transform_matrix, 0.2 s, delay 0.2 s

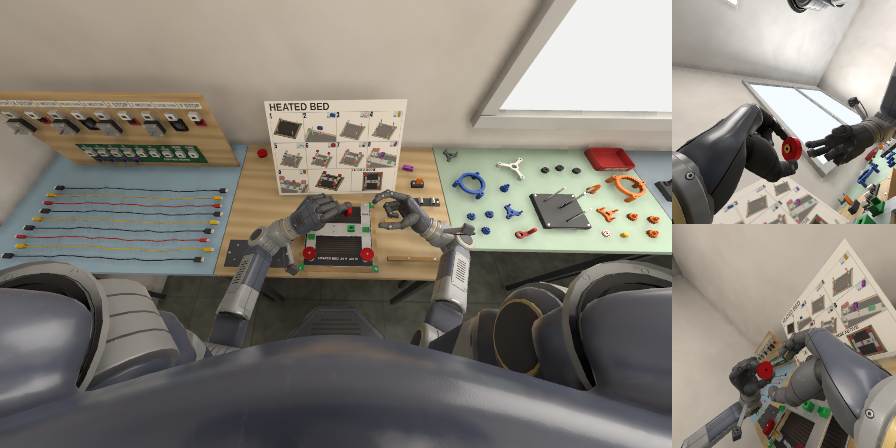R 393 -120 168, -19 98 9, 95 16 27, 52, tips 15 13 124, 24 80 125, 6 80 125, -10 40 66, -21 40 59. L 393 -23 187, 46 -87 -16, 18 26 -95, 23, tips 14 -17 124, 15 -66 125, 6 -44 65, -10 -42 58, -21 -41 53. Base. Head 0 63. Camera 96 0 685, 45 0 -89, 0 -100 0
right matrix: -0.251 0.950 -0.188 0.393 -0.140 0.157 0.978 -0.120 0.958 0.272 0.094 0.168; gripper: 0.052; thumb: 0.015 0.013 0.124; index: 0.024 0.080 0.125; middle: 0.006 0.080 0.125; ring: -0.010 0.040 0.066; little: -0.021 0.040 0.059
left matrix: -0.869 0.176 0.462 0.393 -0.411 0.262 -0.873 -0.023 -0.275 -0.949 -0.155 0.187; gripper: 0.023; thumb: 0.014 -0.017 0.124; index: 0.015 -0.066 0.125; middle: 0.006 -0.044 0.065; ring: -0.010 -0.042 0.058; little: -0.021 -0.041 0.053
base: 0.000 0.000 0.000
head: -0.001 1.098

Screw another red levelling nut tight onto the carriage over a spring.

right matrix: -0.253 0.946 -0.203 0.391 -0.199 0.154 0.968 -0.075 0.947 0.285 0.150 0.174; gripper: 0.053
left matrix: -0.862 0.195 0.469 0.379 -0.445 0.154 -0.882 -0.021 -0.244 -0.969 -0.046 0.188; gripper: 0.007; thumb: 0.014 -0.024 0.123; index: 0.016 -0.059 0.124; middle: 0.006 -0.045 0.065; little: -0.021 -0.041 0.052
head: 0.000 1.096
